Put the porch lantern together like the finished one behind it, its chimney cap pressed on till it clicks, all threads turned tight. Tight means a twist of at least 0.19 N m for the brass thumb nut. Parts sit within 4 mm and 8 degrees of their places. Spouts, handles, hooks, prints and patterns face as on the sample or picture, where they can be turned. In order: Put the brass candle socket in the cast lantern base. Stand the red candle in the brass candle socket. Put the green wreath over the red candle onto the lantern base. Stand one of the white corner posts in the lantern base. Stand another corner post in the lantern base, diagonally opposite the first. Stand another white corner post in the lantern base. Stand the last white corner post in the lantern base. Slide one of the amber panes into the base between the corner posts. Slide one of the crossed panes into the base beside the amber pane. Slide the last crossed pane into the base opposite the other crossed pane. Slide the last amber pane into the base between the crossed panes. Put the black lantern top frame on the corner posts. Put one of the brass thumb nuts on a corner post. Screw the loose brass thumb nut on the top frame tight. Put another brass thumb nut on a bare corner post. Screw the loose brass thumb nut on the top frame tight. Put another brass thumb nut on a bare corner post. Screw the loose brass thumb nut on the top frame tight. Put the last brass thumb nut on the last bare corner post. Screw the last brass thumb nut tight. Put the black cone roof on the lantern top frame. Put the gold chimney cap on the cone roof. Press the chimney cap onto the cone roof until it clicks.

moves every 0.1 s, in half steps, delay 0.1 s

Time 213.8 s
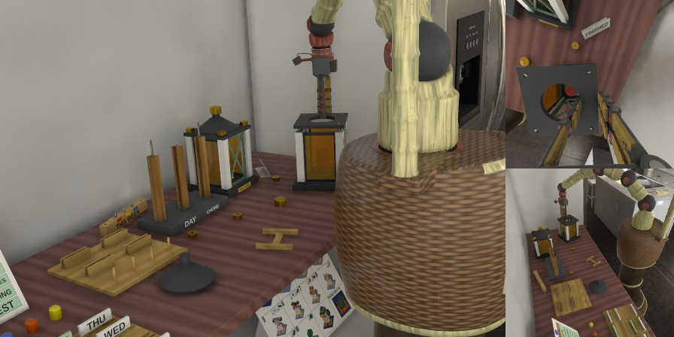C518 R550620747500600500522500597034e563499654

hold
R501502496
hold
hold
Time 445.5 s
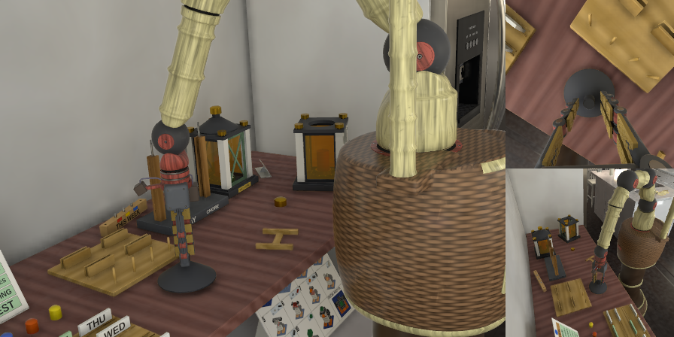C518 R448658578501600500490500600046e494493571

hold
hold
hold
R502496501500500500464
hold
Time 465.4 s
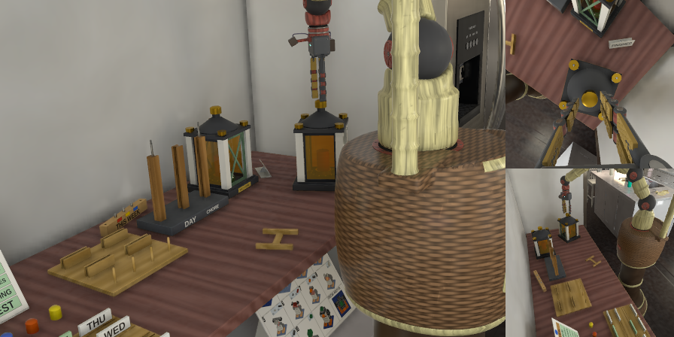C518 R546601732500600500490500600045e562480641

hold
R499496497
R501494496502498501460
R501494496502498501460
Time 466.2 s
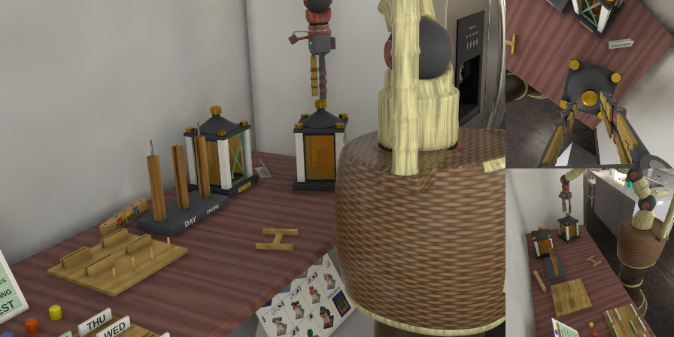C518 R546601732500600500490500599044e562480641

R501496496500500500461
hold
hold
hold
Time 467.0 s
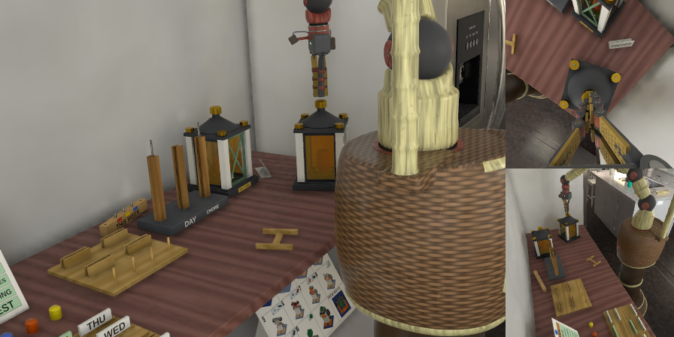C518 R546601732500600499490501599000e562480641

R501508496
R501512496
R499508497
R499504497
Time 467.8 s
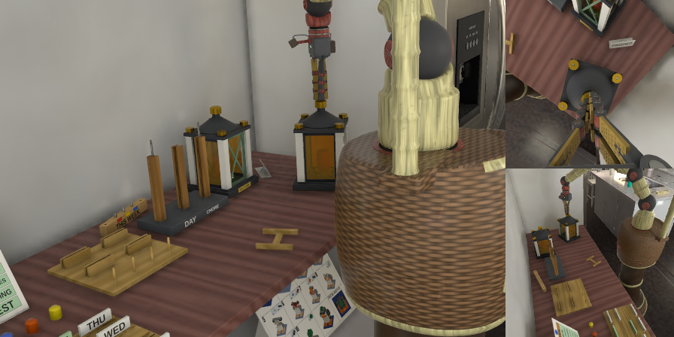C518 R546603732500600500490500599000e562481642

R501518496
R501522496
R501528496
R501532496
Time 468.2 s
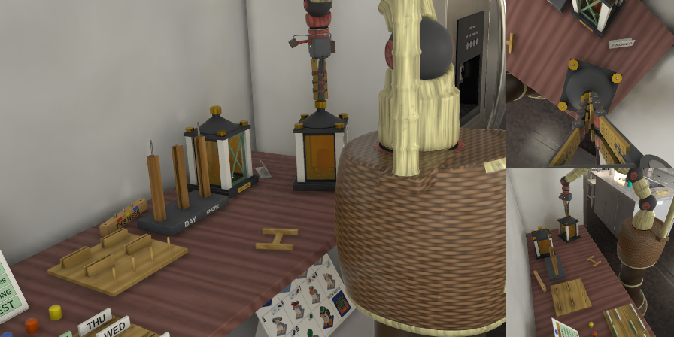C518 R546603732500600500490500599000e562482642

R501534496
hold
hold
R501538496
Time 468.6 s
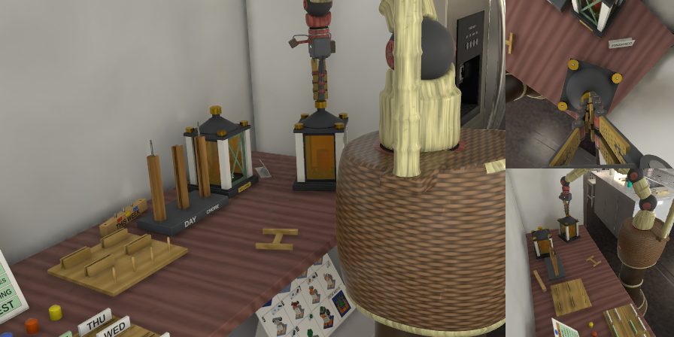C518 R546603732500600500490500599000e562483643

R501544496
R501548496
R501552496
R501554496
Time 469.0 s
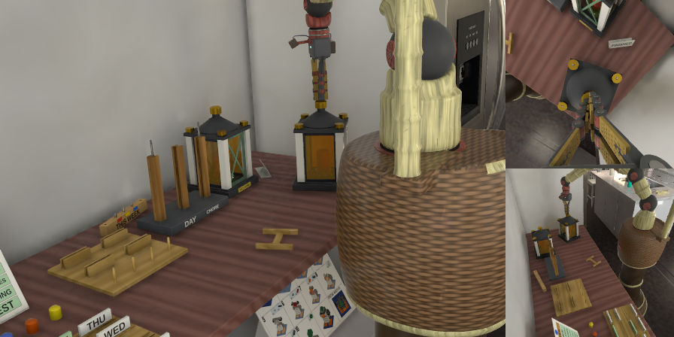C518 R546603732500600501490499599000e562483643

hold
hold
R501542496
R501530496
R501514496
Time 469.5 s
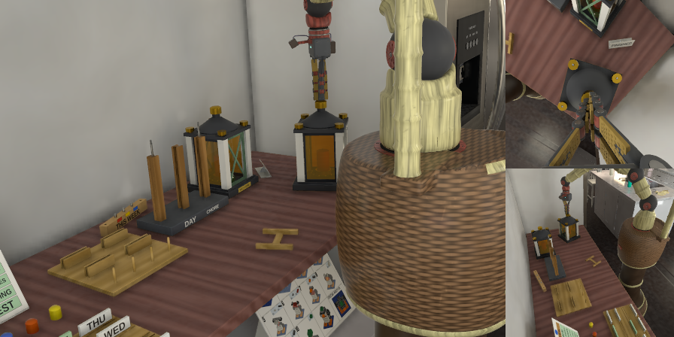C518 R546603732500600500490500599000e562483644

R501498496
R501488496
R502478494
R502476489
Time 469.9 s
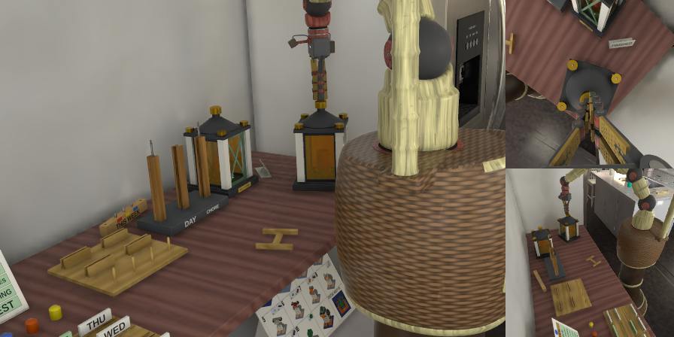C518 R546603733500600499490501599000e562482642

R502484489
hold
hold
hold
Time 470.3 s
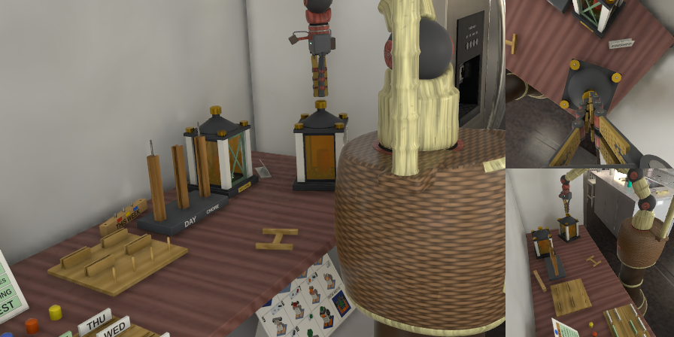C518 R546601732500600500490500599000e562480641

hold
hold
R501496496
hold
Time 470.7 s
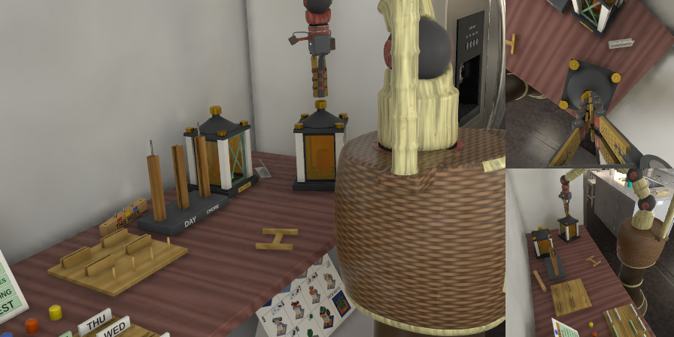C518 R546601732500600499490501599000e562480641

hold
hold
R499496497500500500540
R499496497500500500540
R501496496502500501540
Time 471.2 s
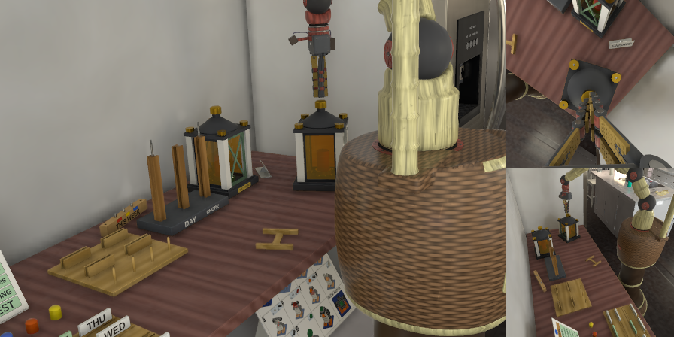C518 R546601733500600499490501599000e562480641

R501496496502500501540
R501496496500500500540
R499498497500500500538
R499498497
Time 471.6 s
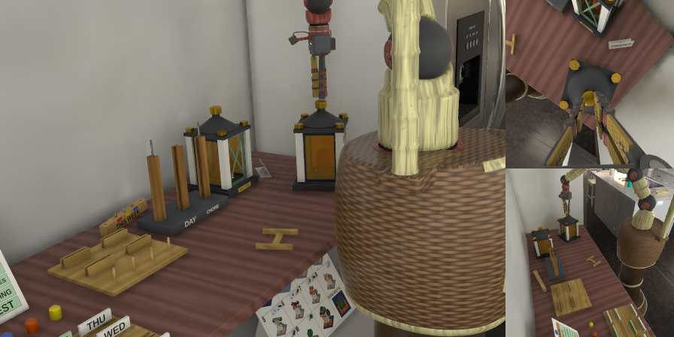C518 R546601732500600500490500599024e562480641

hold
hold
hold
R501502496
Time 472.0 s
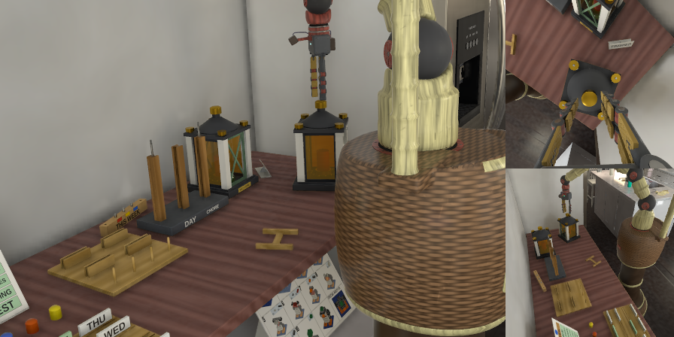C518 R546601732500600500490500599049e562480641

R502514497
R502524497
R499524497
R499516497
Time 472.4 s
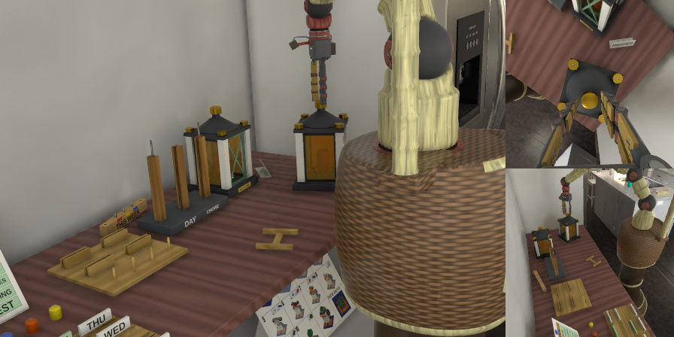C518 R546605732500600500490500599049e562482642

hold
hold
hold
hold
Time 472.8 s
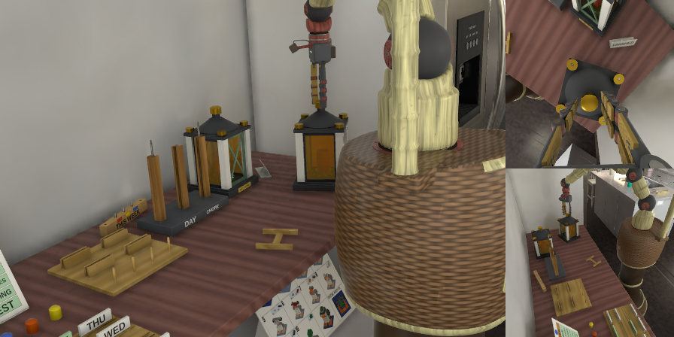C518 R546607732500600500490500599049e562483643

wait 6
R501496496500500500474
hold
hold
hold
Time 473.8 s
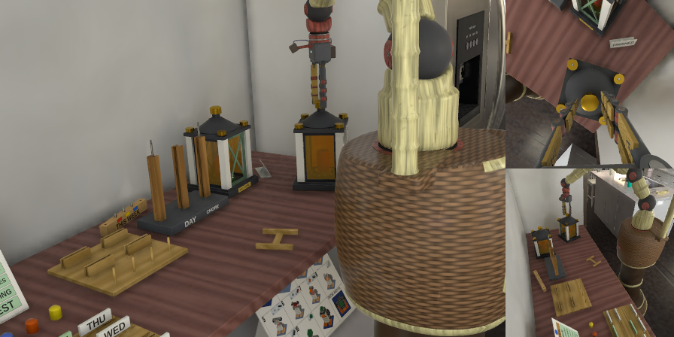C518 R546607732500600500490500599049e562483643

hold
hold
hold
hold
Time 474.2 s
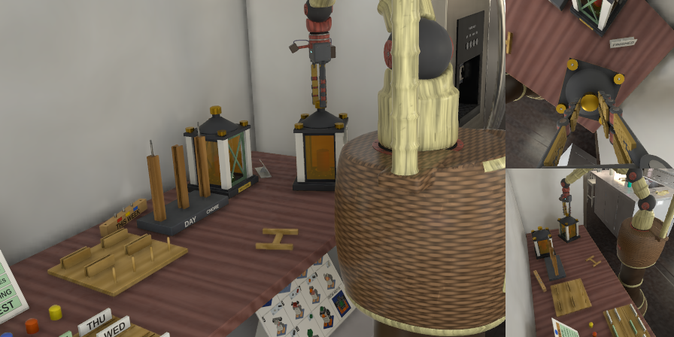C518 R546607732500600500490500599036e562483643

hold
hold
R501494496
R501490496
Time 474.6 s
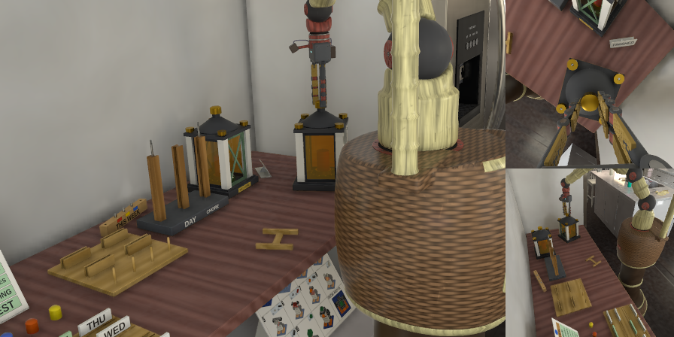C518 R546607732500600500490500599035e562483643

R499488497
R499488497
R501490496
hold
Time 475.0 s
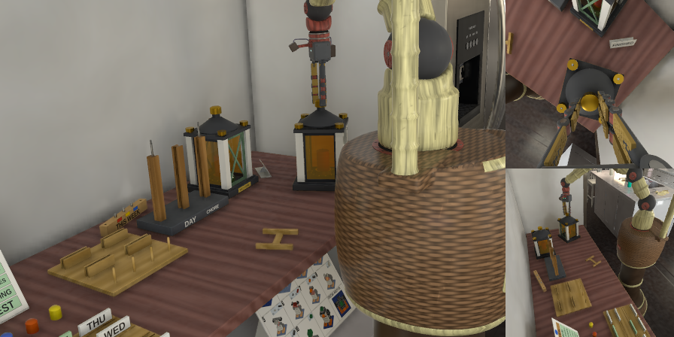C518 R546606732500600500490500599035e562482643

hold
R501494498
hold
hold
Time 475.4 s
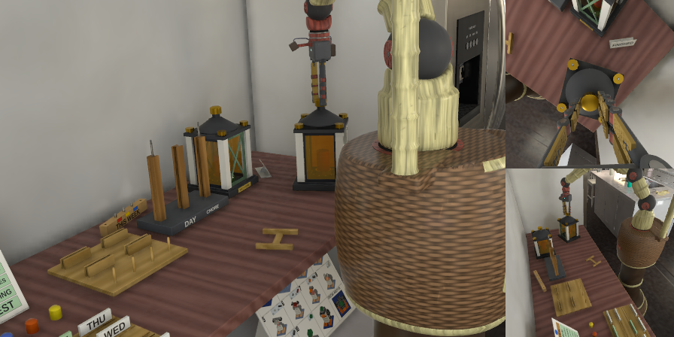C518 R546606732500600499490501599035e562482642

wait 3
R500496493
R500500493
R500502493
R501502496
